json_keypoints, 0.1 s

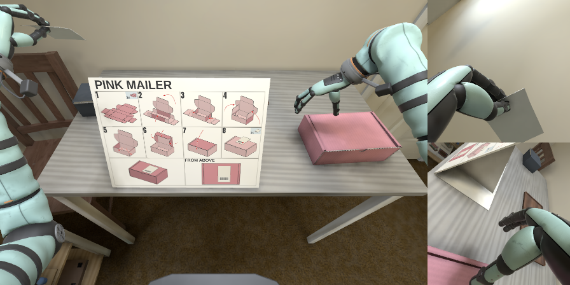R 569 -289 946, -4 -14 -99, 28 95 -14, 81, tips 13 -11 103, 18 89 104, 3 90 105. L 607 363 1152, 90 -25 -35, -37 -4 -93, 0, tips 13 -35 104, 17 -43 105, 4 -45 105. Base. Head 0 43. Camera 156 4 1334, 61 0 -79, 0 -100 0
{"right": {"points": [574.0, -272.5, 1065.2, 555.2, -336.7, 953.7, 583.2, -241.2, 939.3], "thumb": [12.6, -10.5, 103.2], "index": [18.1, 88.9, 103.9], "middle": [3.3, 89.6, 105.4]}, "left": {"points": [499.0, 392.7, 1194.5, 603.7, 362.8, 1143.0, 611.1, 363.6, 1161.6], "thumb": [12.9, -35.0, 103.6], "index": [17.1, -43.2, 104.9], "middle": [3.8, -44.8, 104.7]}, "base": [0.0, 0.0, 0.000], "head": [-0.002, 0.753]}

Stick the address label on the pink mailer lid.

{"right": {"points": [574.1, -273.3, 1065.0, 555.3, -337.1, 953.3, 583.2, -242.1, 939.1], "thumb": [12.7, -10.8, 103.6], "index": [18.0, 89.6, 103.7], "middle": [3.4, 89.9, 105.4]}, "left": {"points": [499.2, 391.8, 1194.8, 603.9, 362.1, 1143.2, 611.3, 362.8, 1161.8], "thumb": [14.6, -43.7, 100.7], "index": [16.9, -35.6, 101.5], "middle": [3.9, -42.6, 103.5]}, "base": [4.5, -51.3, -0.001]}
